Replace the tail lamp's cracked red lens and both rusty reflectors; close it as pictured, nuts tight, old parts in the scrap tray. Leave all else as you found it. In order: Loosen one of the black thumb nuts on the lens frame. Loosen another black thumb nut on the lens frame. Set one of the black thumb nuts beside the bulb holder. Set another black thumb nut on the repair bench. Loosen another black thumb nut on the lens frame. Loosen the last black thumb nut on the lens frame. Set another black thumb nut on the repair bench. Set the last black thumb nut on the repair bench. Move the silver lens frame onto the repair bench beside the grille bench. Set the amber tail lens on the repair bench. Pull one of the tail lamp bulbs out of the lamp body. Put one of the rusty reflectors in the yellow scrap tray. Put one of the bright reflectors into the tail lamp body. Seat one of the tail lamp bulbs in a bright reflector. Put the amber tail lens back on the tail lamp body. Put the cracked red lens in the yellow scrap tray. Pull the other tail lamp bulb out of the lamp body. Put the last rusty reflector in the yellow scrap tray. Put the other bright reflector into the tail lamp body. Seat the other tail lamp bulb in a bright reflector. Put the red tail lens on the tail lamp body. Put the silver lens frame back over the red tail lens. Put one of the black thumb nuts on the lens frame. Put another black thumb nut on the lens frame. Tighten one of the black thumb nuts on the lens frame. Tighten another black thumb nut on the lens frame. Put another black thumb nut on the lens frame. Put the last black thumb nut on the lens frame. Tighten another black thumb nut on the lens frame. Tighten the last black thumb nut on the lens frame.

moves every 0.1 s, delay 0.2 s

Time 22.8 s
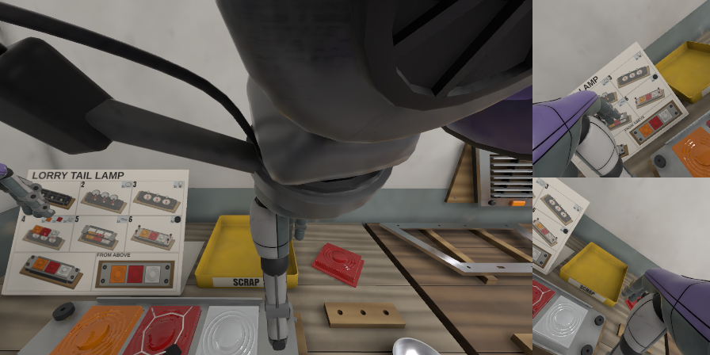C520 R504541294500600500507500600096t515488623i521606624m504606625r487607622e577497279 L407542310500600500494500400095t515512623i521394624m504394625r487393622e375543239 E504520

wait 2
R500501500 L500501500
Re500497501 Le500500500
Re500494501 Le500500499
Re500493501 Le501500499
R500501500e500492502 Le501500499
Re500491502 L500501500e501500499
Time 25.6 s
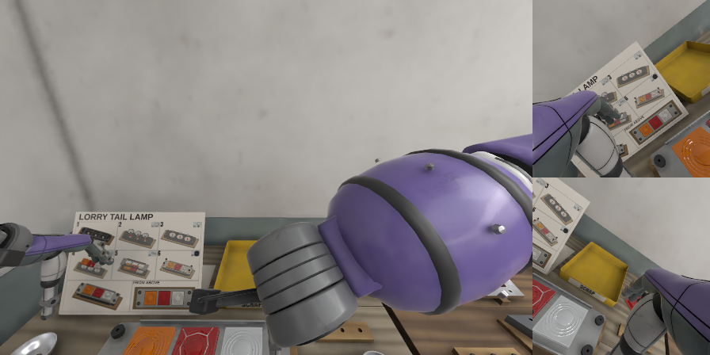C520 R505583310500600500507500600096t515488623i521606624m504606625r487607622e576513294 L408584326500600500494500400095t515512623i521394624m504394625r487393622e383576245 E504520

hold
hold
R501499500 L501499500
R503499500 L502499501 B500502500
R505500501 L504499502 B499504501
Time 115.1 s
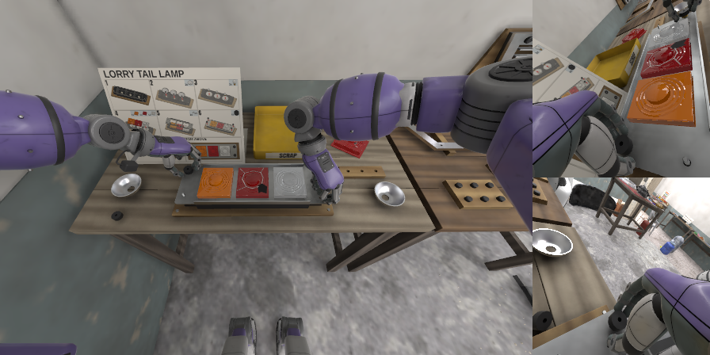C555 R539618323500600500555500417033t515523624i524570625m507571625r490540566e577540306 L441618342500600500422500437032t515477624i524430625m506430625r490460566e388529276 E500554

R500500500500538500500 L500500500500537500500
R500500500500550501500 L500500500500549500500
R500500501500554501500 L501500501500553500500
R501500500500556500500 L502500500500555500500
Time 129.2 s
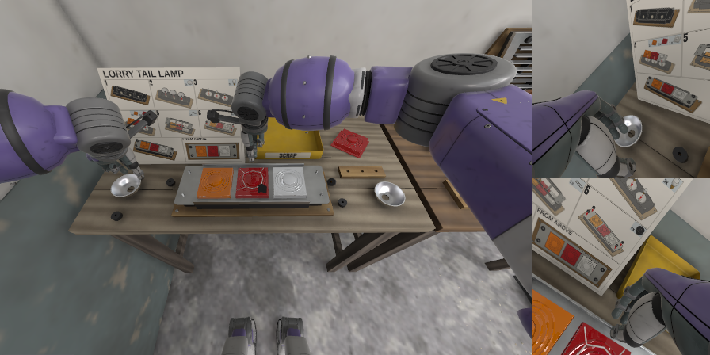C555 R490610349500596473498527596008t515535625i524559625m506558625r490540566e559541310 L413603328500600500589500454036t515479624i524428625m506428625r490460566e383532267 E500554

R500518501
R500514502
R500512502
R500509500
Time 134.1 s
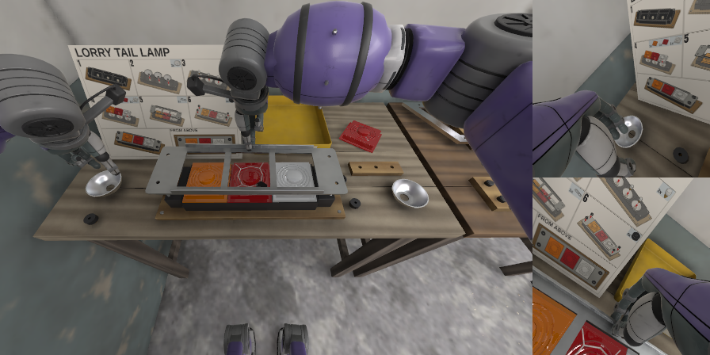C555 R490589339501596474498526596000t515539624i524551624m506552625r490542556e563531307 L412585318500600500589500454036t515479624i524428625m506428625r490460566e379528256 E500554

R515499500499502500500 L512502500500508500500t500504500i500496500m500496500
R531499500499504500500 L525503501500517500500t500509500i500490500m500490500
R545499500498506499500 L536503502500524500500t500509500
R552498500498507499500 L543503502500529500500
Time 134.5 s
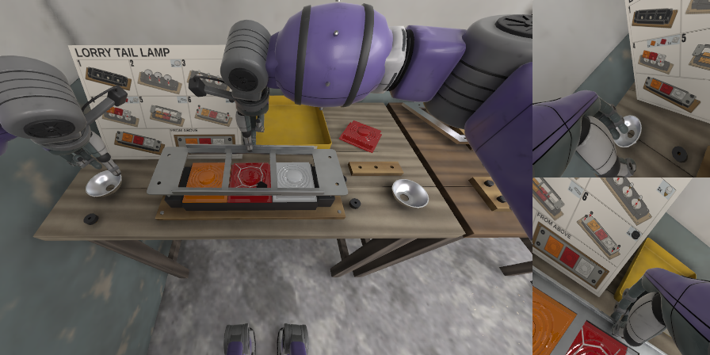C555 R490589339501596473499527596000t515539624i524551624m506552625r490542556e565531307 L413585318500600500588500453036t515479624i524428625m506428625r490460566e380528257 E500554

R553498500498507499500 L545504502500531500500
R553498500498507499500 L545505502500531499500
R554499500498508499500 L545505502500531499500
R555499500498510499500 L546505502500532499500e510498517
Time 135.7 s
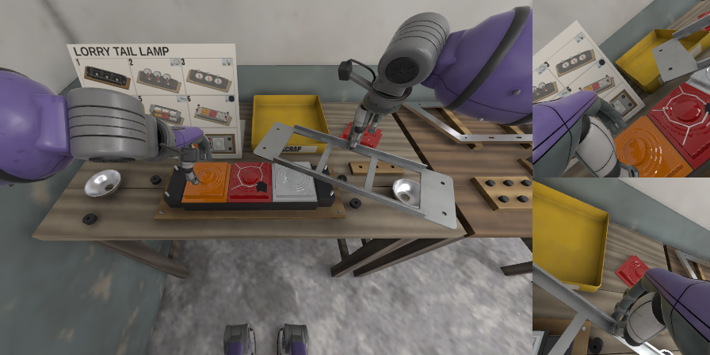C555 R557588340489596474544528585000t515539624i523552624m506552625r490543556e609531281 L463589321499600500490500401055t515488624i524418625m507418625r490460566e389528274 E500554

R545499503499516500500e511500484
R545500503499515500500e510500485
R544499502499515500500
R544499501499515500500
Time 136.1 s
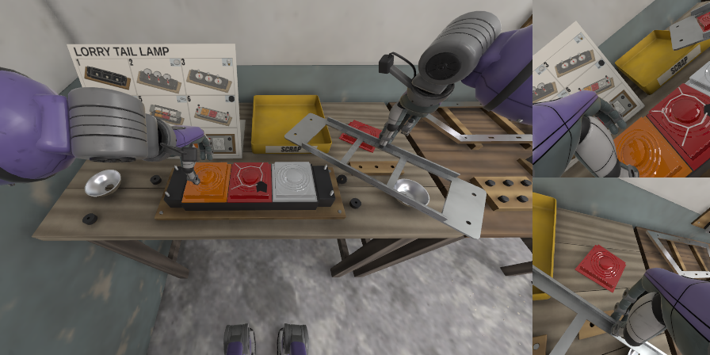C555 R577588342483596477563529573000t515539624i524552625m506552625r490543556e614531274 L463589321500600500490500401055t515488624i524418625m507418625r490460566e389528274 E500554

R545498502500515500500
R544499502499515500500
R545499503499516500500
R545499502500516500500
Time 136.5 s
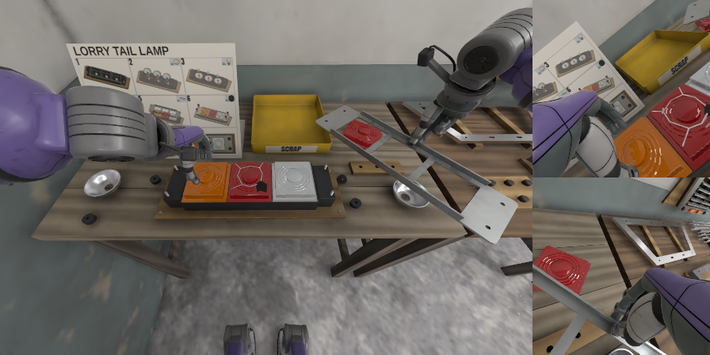C555 R597588343479596481577529556000t515539624i524552625m506552625r490543556e618531268 L463589321500600500490500401055t515488624i524418625m507418625r490460566e389528274 E500554

R544499501500515500500
R544499502500515500500
R544499502499515500500
R543499502499515500500
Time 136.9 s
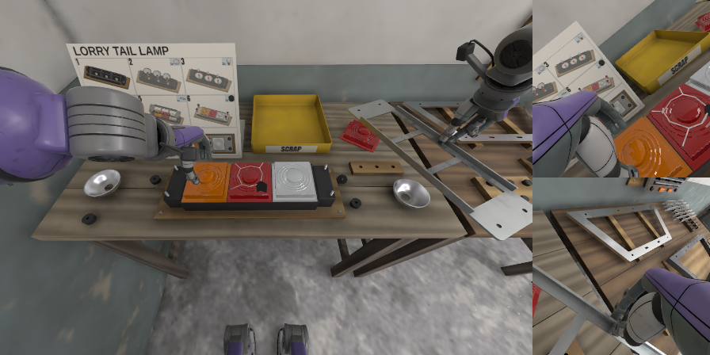C555 R616588344475596486589528536000t515539624i524552625m506552625r490543556e619531266 L463589321500600500490500401055t515488624i524418625m507418625r490460566e389528274 E500554

R542502502500515500500e494498509
R539506502500514500500
R527514502500509500500
R512524501500504500500
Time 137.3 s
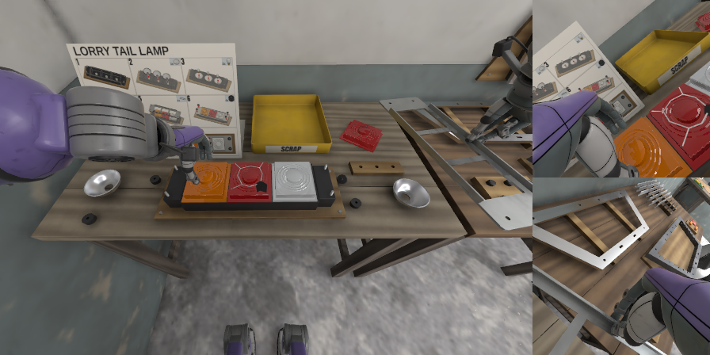C555 R635588345472596491595529515000t515539624i524552625m506552625r490543556e617531270 L463589321500600500490500401055t515488624i524418625m507418625r490460566e389528274 E500554

R503527500
R500526500
R499525500
R500526500
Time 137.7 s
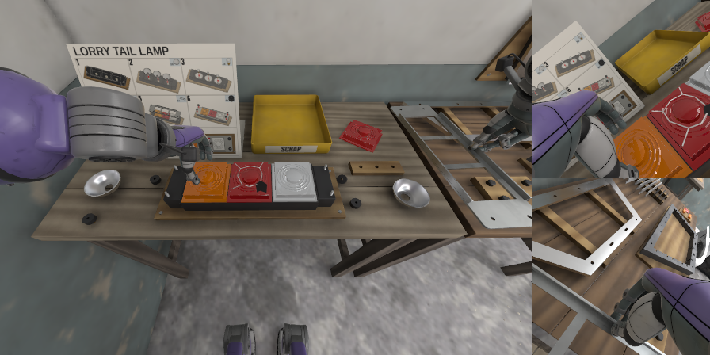C555 R643598346472596494596528507000t515539624i524552625m506552625r490543556e614535273 L463589321500600500490500401055t515488624i524418625m507418625r490460566e389528274 E500554

R500524500
R499521499
R500514499
R500507500
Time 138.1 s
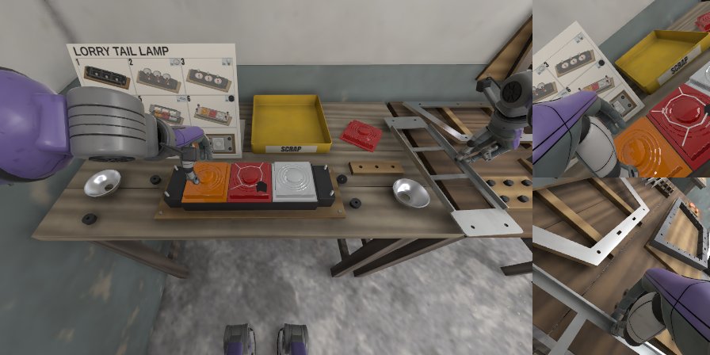C555 R643609346473596494596528507000t515539624i524552625m506552625r490543556e613539275 L463589321500600500490500401055t515488624i524418625m507418625r490460566e389528274 E500554

R499504500
R499502500501500501500
R500501500
R500500499500500502500
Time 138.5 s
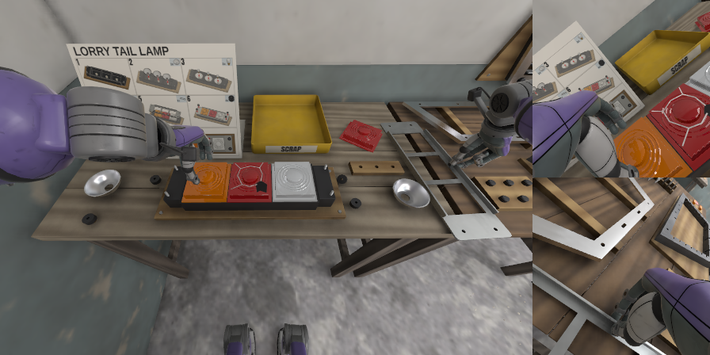C555 R643614346473596494596528507000t515539624i524552625m506552625r490543556e612541276 L463589321500600500490500401055t515488624i524418625m507418625r490460566e389528274 E500554

R500500499
hold
hold
R499500500500500500500t505536481i496485492m499482489 L500509500
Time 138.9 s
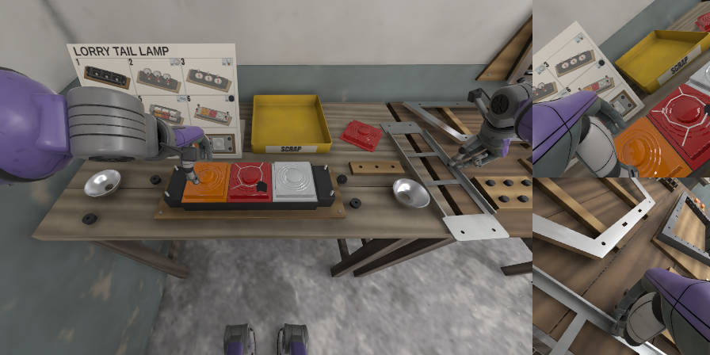C555 R643615346472596495596529507000t515539624i524552624m506552625r490543556e612542276 L463589321500600500490500401055t515488624i524418625m507418625r490460566e389528274 E500554

Rt501513496i499495498m500493497 L501517500e501505503
Rt500499500i500501500m500501500 L501518501e502504504
R500499499t500499500i500501500 L500516501
Rt500499499i500502500m500502500 L500509500
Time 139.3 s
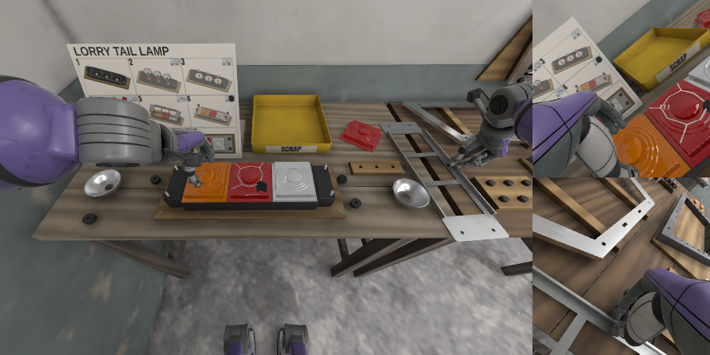C555 R643615346473596495596528507000t514538624i523552624m506552625r490543556e612542276 L463593321500600500490500401055t515488624i524418625m507418625r490460566e389529275 E500554

R500499500t500499499i500503500m500502500
R500497500t500496499i500506500m500507500r500499501 Lt501500500
R500493500t500494500i500508501m500508500r500499505 L499503499m500499500
R501486500t500496501r500497507
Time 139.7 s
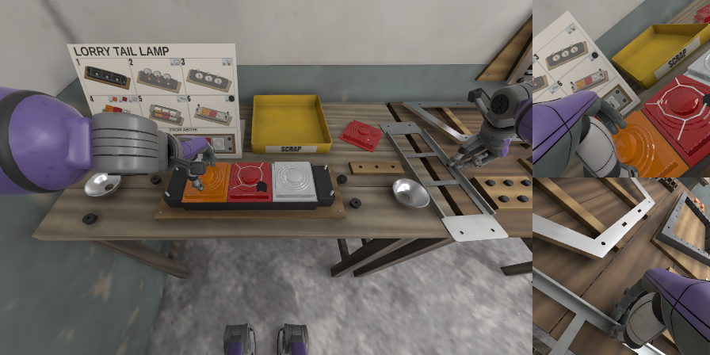C555 R642614346472596495596529507004t515535624i524554625m506554625r490543556e612542276 L463596322500600500490500401055t514488624i524418625m506419625r490460566e390530276 E500554

R500477501r500498507
R500468500r500499505 Lm500498501
R500461500i500501500r500500503
R500458500 Lt501501500i499500500
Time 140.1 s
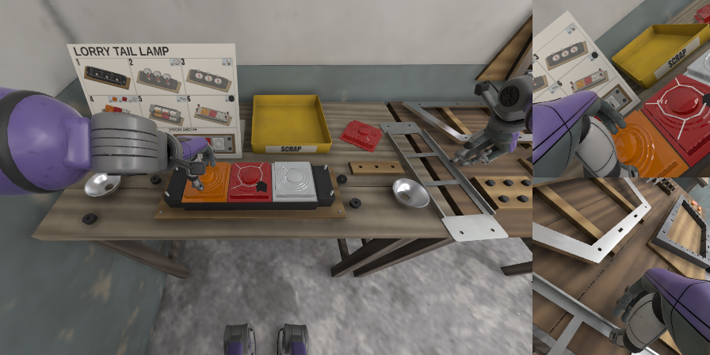C555 R643610346472596495596529507017t514530624i524561625m506562625r490541562e614539274 L463596322500600500490500401055t515488624i524418625m506418625r490460566e389530275 E500554

R500460501r500500501
R500468501
R499477500 Lt501501501
R500488500 Li500500501
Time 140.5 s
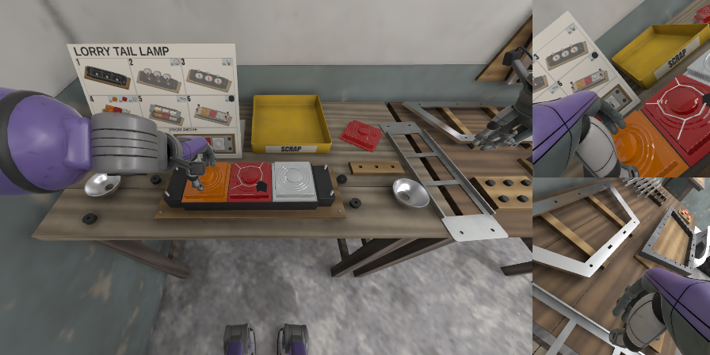C554 R643593346472596495596528507017t515530625i524563625m506562625r490540565e615533272 L463596322500600500490500401055t515488624i524417625m506418625r490460566e389530276 E500554

hold
Lt501502500i501500500m499498501
hold
hold
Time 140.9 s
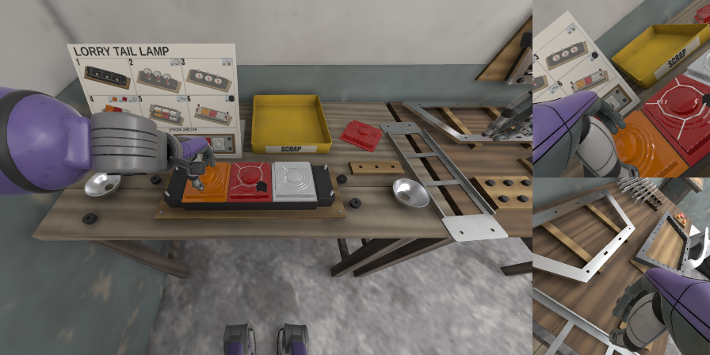C554 R643585346472596495596529507017t515530625i524563625m506562625r490540566e615531272 L463596322500600500490500401055t515488625i523418626m506418625r490460566e389530276 E500554

hold
Lt500495500i500506500m500505500
Lt500489500i500511500m500511500
Lt500488500i500512500m500512500
Lt500488500i500512500m500512500
L499504500500500500500t500489500i500506500m500505500
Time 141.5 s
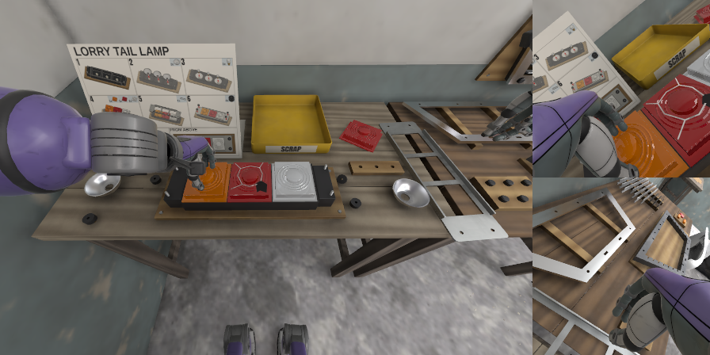C554 R643585346472596495596529507017t515530625i524563625m506562625r490540566e615531272 L463596322500600500490500401046t515486625i524425626m506424625r490460566e389530276 E500554

Lt500499499i499502499m500501499
Lt501492498i499504498m500504498r500500498
Lt502485496i498509498m500508497r500500497
Lt502482496i499510498m500509497
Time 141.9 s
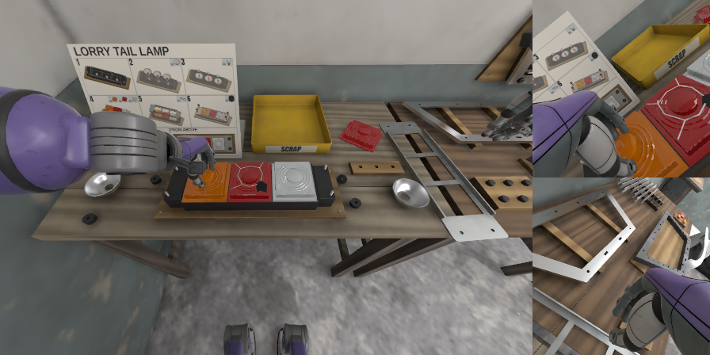C555 R643585346472596495596529507017t515530625i524563625m506562625r490540566e615531272 L463596322500600500490500401035t515480625i524429625m506429625r490460566e389530275 E500554

Lt502481496i499512498m500510497r500500497
Lr500500497
hold
Lr500500497
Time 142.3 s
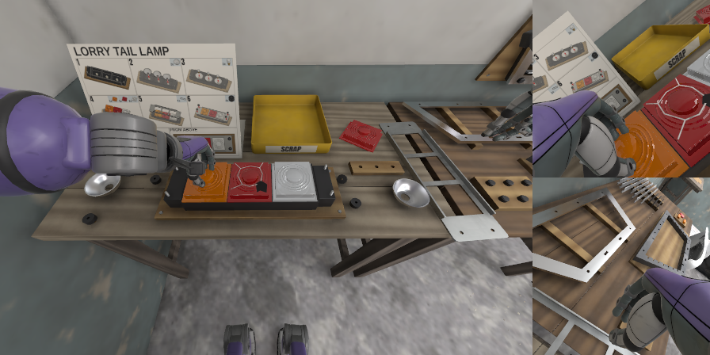C555 R643585346472596495596529507017t515530625i524563625m506562625r490540566e615531272 L463596322500600500490501401032t515479624i524431625m506431625r490460562e389530275 E500554

hold
hold
Lr500499498
L500501499
L500496499
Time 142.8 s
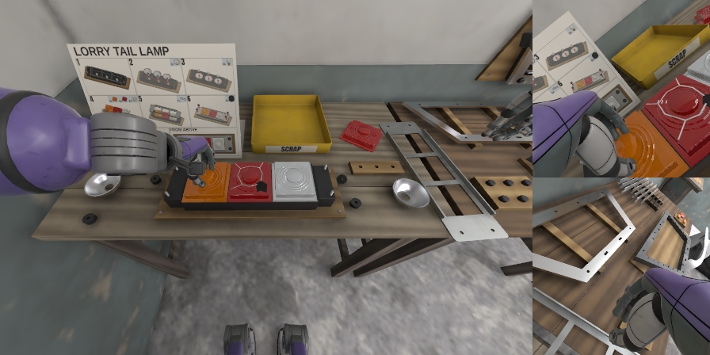C555 R643585346472596495596529507017t515530625i524563625m506562625r490540566e615531272 L463596322500600501490501401032t515479624i524431625m506431625r490459559e389530275 E500554

L500486499r500499498
L499473500
L495471509
L488480525
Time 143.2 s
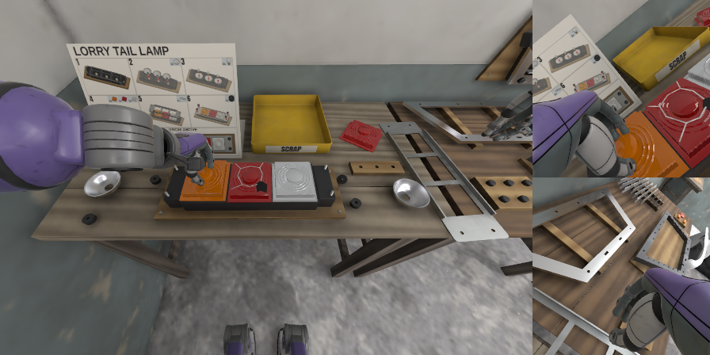C555 R643585346472596495596529507017t515530625i524563625m506562625r490540566e615531272 L463592321500600500490500401032t515479624i524431626m506431625r490458556e389529275 E500554

L484490532
L485496529e499495498
L490499519
hold
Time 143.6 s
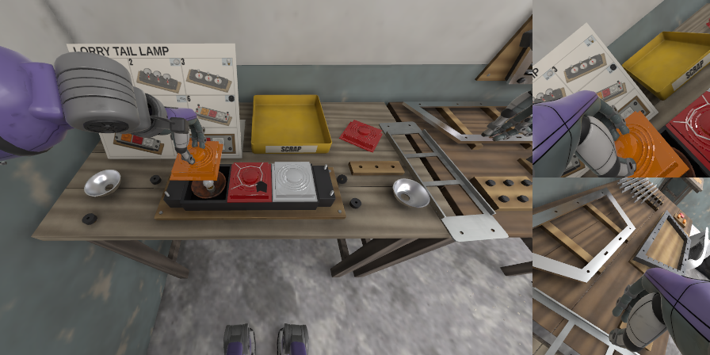C555 R643585346472596495596529507017t515530625i524563625m506562625r490540566e615531272 L458585331500600500490500401032t515479624i524431626m506431625r490458556e388526273 E500554

hold
hold
hold
R486500499501496499500t500495500i500505500m500506500 L489500493
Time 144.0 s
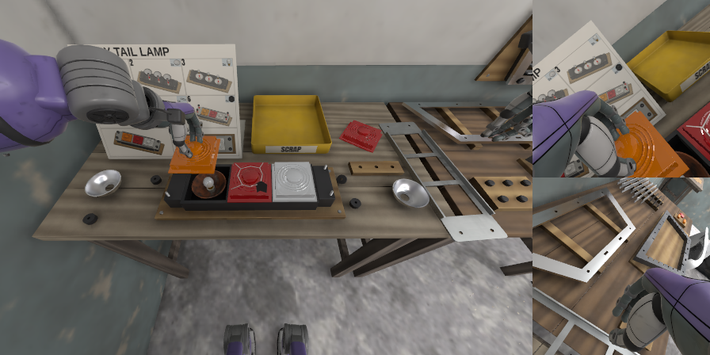C555 R643585346472596495596529507017t515530625i524563625m506562625r490540566e615531272 L456585335500600500490500401032t515479624i524431626m506431625r490458556e388525273 E500554

R470500497501490499500t500492500i500509500m500509500 L477500485
R458500494501485499500 L467499478
R451500493502483499500 L461499474
R448501493502482498500i500501500 L458500473
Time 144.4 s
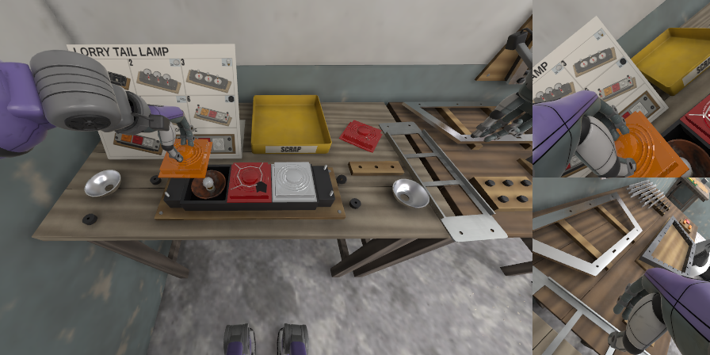C555 R634585345474596493595527517029t514525625i524569625m506569625r490540566e617531269 L450585330500600500490500401032t515479624i525431626m506431625r490458556e385526267 E500554

R447502493501481499500e504497492 L458500472500500500500
R448502494501482499500 L459500473
R448501494501482499500 L459501473
R448501493501481499500 L461505474e500514444
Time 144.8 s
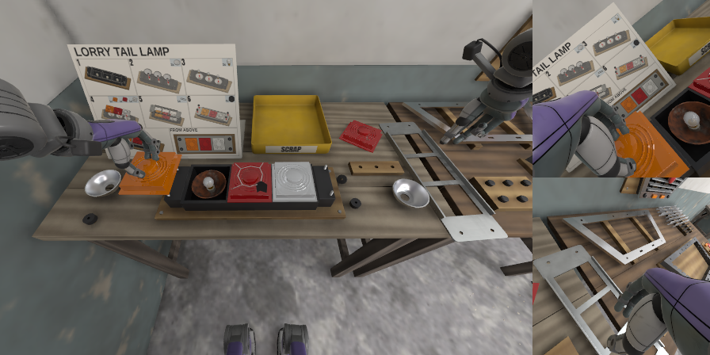C555 R612586342479597489587524543034t514522625i524571625m506571625r490540566e620531263 L432585318500600501490501401032t515479624i525431626m506431625r490458556e376531244 E500554

R449501494501482499500 L467510478500500500500e503513454
R448501494501482499500 L477520485e504509470
R448501494502481499500 L488530493e502503488
R449501494502482499500 L497533499e500500501
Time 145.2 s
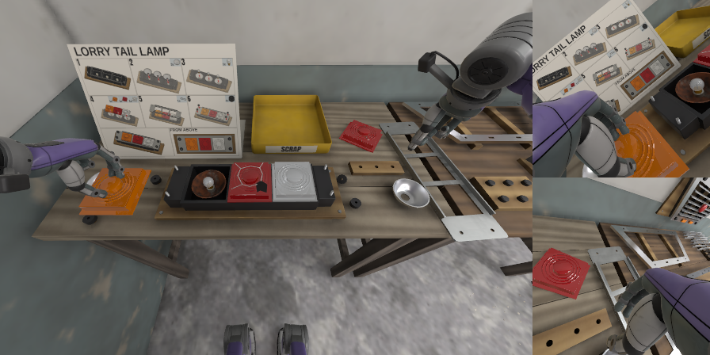C554 R590586339485598486573520565034t514522625i524571625m506571625r490540566e620531264 L416588308501600501490501401032t515479624i524431626m506431625r490458556e375536220 E500554

R447502494501482498500 L500533500e500501506
R449501494501482498500 L500528500e499500507
R448501493501481499500 L500524500
R449502493502482500500e484498522 L500516499
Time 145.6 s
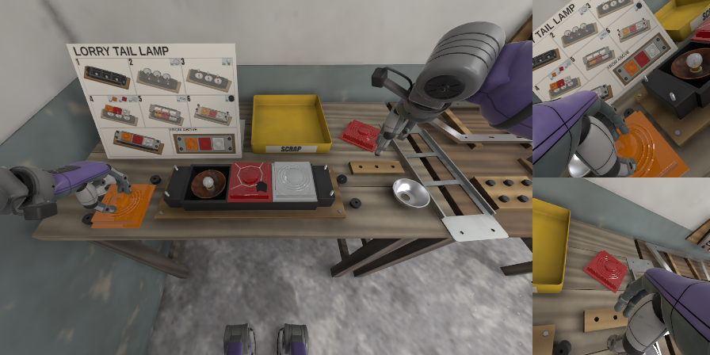C555 R570586336491599486556517581034t514522625i524571625m506571625r490540566e616530271 L415600307500600500490500401032t515479624i524431626m506431625r490458556e376537218 E500554

R448501493502482500500 L500508500
R448501493502482500500 L500505500
R448502493502481501500 L500503500
R449502492502481501500 L500501500
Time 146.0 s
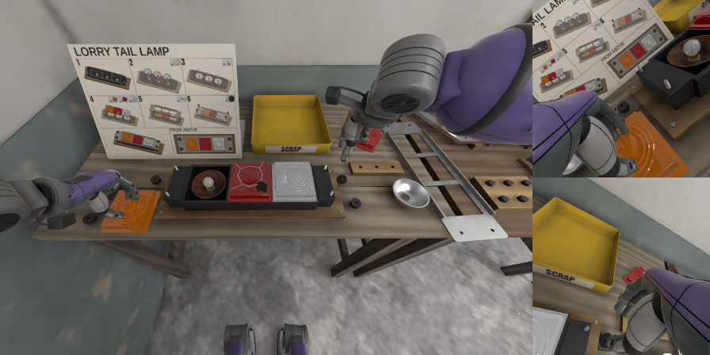C555 R545587333497599487528513595034t514522625i524571625m506571625r490540566e609530281 L415608307500600501490501401032t515479624i524431626m506431625r490458556e375537220 E500554

R449501492502482501500
R449501493503482502500e472499522
R448501493503482502500
R449501493502482501500
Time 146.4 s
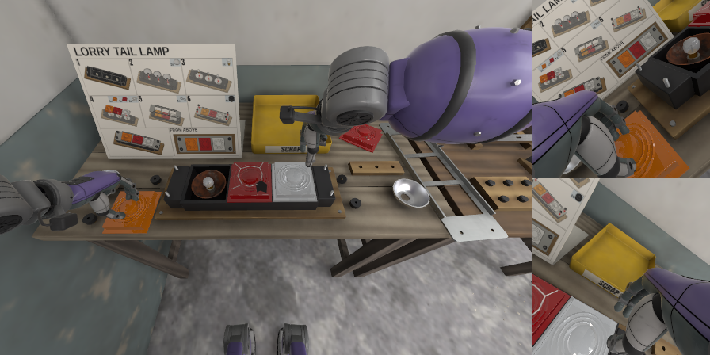C555 R525587330500599489504511599034t514522625i524571625m506571625r490540566e598531291 L415609307500600501490501401032t515479624i525431626m506431625r490458556e375537221 E500554

R449501493502482501500
R450501493502482501500
R449501493503481501500
R448501493503481501500
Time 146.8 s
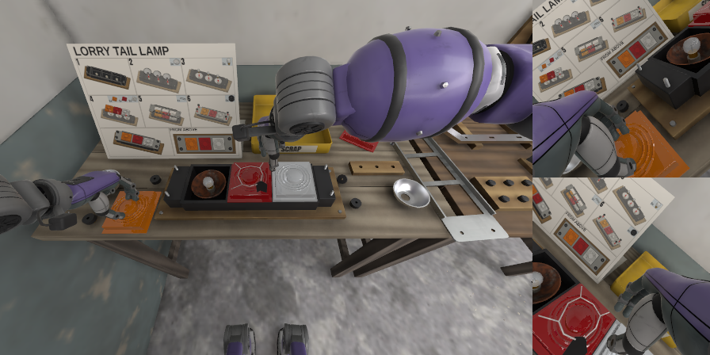C555 R500588326501600493473507596034t514522625i524571625m506571625r490540566e584531300 L415608307500600501490501401032t515479624i525431626m506431625r490458556e375537221 E500554

R450501493502482501500
R449501493502482502500
R452502493503483502500
R464506495502487501500
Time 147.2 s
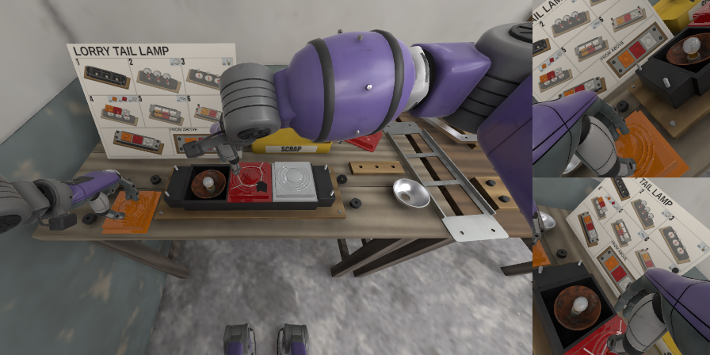C555 R477588323501600497447503585034t514522625i524571625m506571625r490540566e568532306 L415608307500600501490501401032t515479624i525431626m506431625r490458556e375537221 E500554

R477509497501491501500
R489507499
hold
R500500500
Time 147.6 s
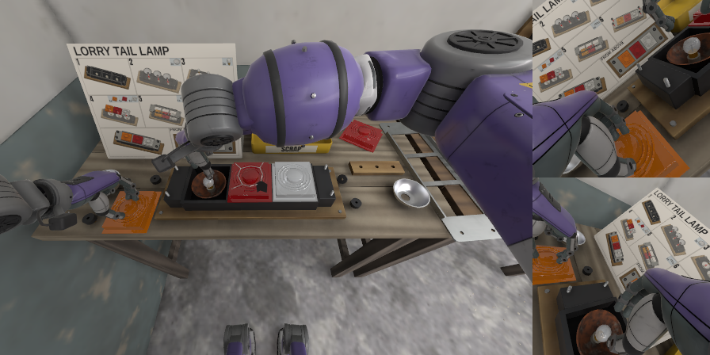C555 R463591321500600499433501574034t514522625i524571625m506571625r490540566e556534308 L415608307500600501490501401032t515479624i525431626m506431625r490458556e375537221 E500554

hold
R500501500 Lt500486497i499508498m500507498r500499500
R500508500 Lt500495499i499503499m500502499r500499500
R500516500 Lt500501500i500499500m500499500r500501500
R500519500 L500499500t500501500m500499500r500501500
